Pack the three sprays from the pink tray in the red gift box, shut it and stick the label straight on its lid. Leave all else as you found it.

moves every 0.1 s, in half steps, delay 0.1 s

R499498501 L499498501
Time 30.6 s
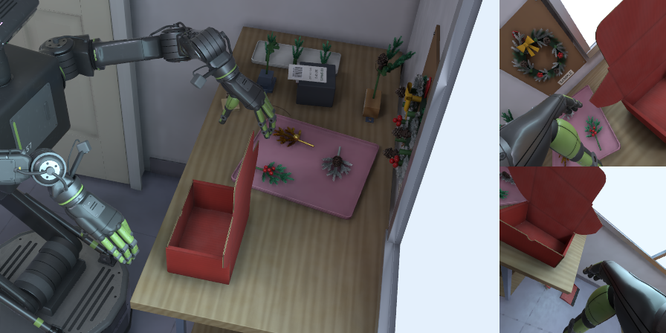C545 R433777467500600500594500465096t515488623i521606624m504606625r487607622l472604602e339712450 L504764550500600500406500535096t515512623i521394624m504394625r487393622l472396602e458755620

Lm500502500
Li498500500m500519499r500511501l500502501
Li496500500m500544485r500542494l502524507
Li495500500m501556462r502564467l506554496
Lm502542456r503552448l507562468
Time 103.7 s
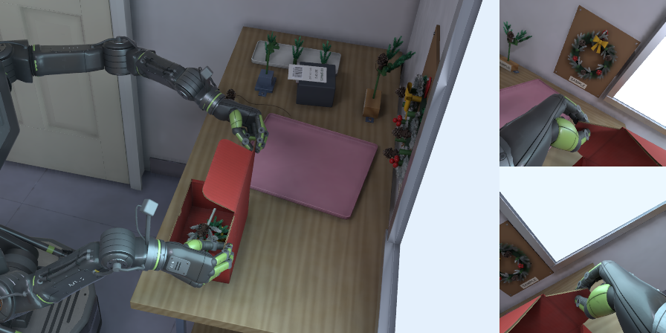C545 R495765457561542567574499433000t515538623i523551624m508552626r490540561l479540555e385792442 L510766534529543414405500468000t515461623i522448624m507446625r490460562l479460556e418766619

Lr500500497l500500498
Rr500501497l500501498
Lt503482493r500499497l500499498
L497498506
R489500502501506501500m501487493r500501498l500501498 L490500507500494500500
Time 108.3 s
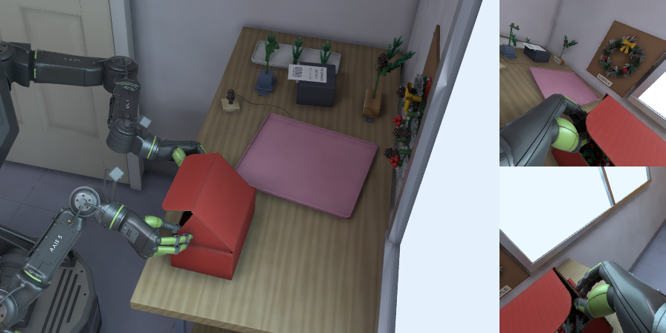C545 R471784480585542533536499407008t514533625i524557626m507555626r490543556l478542550e375811447 L482784525564542435429499430007t515465625i525440627m506445625r490457557l478458551e418776612

R463490507497494506500t500495500i500505500m500505500 L496498496i498508497m500502499r500501502l501501502
R459480497493488510500t500485499i501514499m500520499r500498504l500498504 Lr500501502l501501502
R465470483485484514500t501475499i501528497m499526499r500499503l500499503 Li499505498r500501503l500501502
R476464471481480518500t501475499i499530498m499528499r500498507l501498506e492450453 Ll500501502
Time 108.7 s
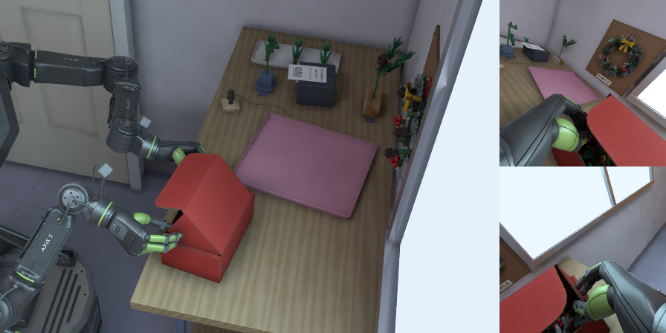C545 R463781479580547536542498409028t514523625i525567626m507567626r490542558l478541552e373808442 L481784525563542435428499431004t516464624i524444625m506447624r490459559l479459553e418776611

R486460470481478521500t500484500i499520500m500519500r500499504l501499502e499442457
R494454476481478521500t500493500i499507501m500510500r500500504l501498503e511442471 Lt499499500r500500501
R503450486481478521500i500500501r500500502l501499503 Li500503500l501500501
R513448493481478521500r500500502l500500504 Lr500500501
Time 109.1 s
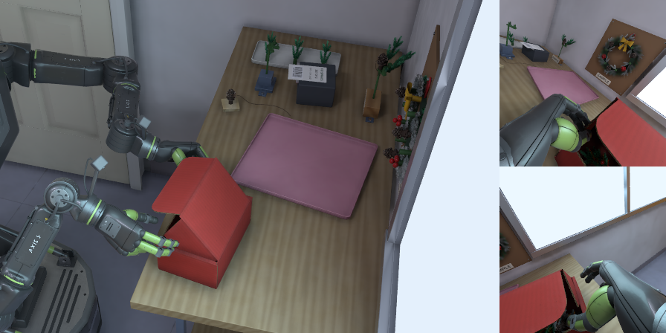C545 R461773473566564539557492418073t515503625i524592625m506590626r490541563l479539556e375796436 L481784524562543435428499431003t516464624i523445625m506447624r490459561l478460555e418776611

R521448499481478521500r500500502l500500502
R524448502479478519500r500500502 Li499502499
R524452508481480518500
R523462516481480518500r500499501 Lt500497499
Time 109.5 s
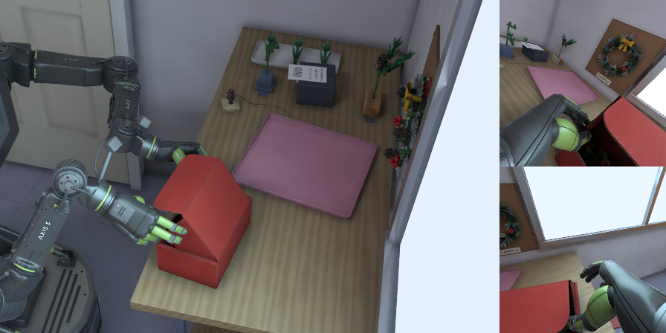C545 R465763473548579538571491430073t515502624i524591626m506591626r490541565l478539559e385783439 L481784524562543435428499431001t516463624i523447625m506447624r490459562l479460556e418776611

R525472526479478519500
R524482532481480518500 Lt499500500i501498501m500499501r500501503l500500503
R515490525488488511500 Lt499497501i501502501m500502501r500501504l500501504
hold
